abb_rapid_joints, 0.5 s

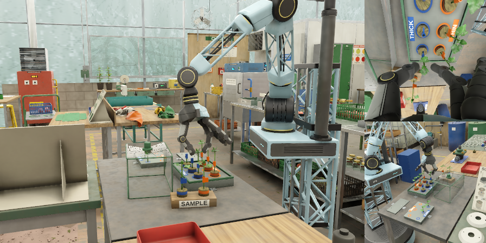R joints -75 25 -52 120 39 55 163, 474 327 146, -14 16 -98, -95 -29 9, 27, tips 0 -27 176, 30 122 159, 0 24 178, -30 121 160. Torso joints 468. Base. Camera 549 1517 451, -1 -99 -16, -100 1 -1
MoveAbsJ [-74.8,24.7,-51.5,119.8,38.9,55.0,163.4], vmax, fine, tool0;
g_MoveTo 26.8;
Set_thumb [0.0,-26.5,175.9];
Set_index [30.3,121.9,159.4];
Set_middle [0.0,23.6,178.3];
Set_ring [-30.3,120.8,160.2];
Set_torso [468.3];
Set_base [0.0,0.0,0.0];

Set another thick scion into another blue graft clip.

MoveAbsJ [-70.5,22.5,-55.2,115.6,33.9,61.7,161.1], vmax, fine, tool0;
g_MoveTo 28.3;
Set_thumb [0.0,-27.0,175.8];
Set_index [30.3,124.4,157.4];
Set_middle [0.0,24.3,178.3];
Set_ring [-30.3,124.3,157.4];
Set_base [0.1,0.0,0.0];
